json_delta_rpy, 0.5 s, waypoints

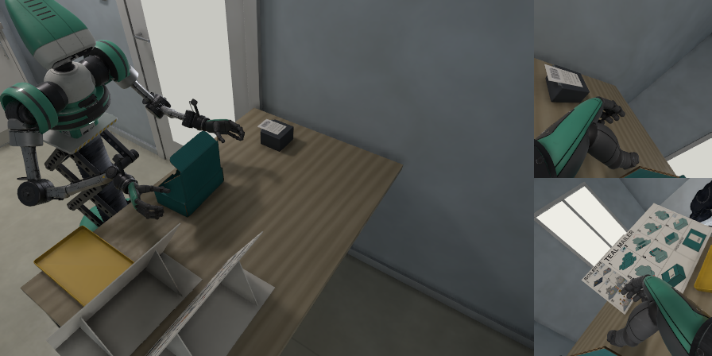R 643 -248 1000, 92 37 -12, 38 -93 0, 70, tips 15 5 125, 21 89 125, 4 89 125, -12 90 122, -27 92 108. L 682 158 999, 83 -55 -12, -55 -83 1, 70, tips 15 -4 125, 21 -89 126, 4 -90 125, -12 -90 122, -27 -90 109. Base. Camera 1356 -885 1931, -32 65 -69, 90 43 -1

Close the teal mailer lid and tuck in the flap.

{"right": {"position": {"x": -15.0, "y": 27.1, "z": 1.0}, "rotation": {"roll": -0.5, "pitch": -0.2, "yaw": 1.0}, "thumb": {"thumb_x": 0.2, "thumb_y": 0.2, "thumb_z": 0.0}, "index": {"index_x": 0.0, "index_y": 0.3, "index_z": 0.0}, "middle": {"middle_x": 0.0, "middle_y": 0.6, "middle_z": 0.0}, "ring": {"ring_x": -0.1, "ring_y": 0.6, "ring_z": 0.0}, "little": {"little_x": 0.0, "little_y": 0.2, "little_z": 0.3}}, "left": {"position": {"x": -19.9, "y": -23.8, "z": 1.2}, "rotation": {"roll": 1.0, "pitch": 0.5, "yaw": -1.5}, "grip": 0.74, "thumb": {"thumb_x": -0.2, "thumb_y": 0.3, "thumb_z": 0.3}, "index": {"index_x": 0.0, "index_y": 0.1, "index_z": 0.0}, "middle": {"middle_x": 0.0, "middle_y": -0.6, "middle_z": 0.0}, "ring": {"ring_x": 0.0, "ring_y": 0.2, "ring_z": 0.0}, "little": {"little_x": -0.3, "little_y": -0.8, "little_z": 0.0}}, "base": {"forward": 0.0, "left": -0.1, "turn_left": 0.0}}
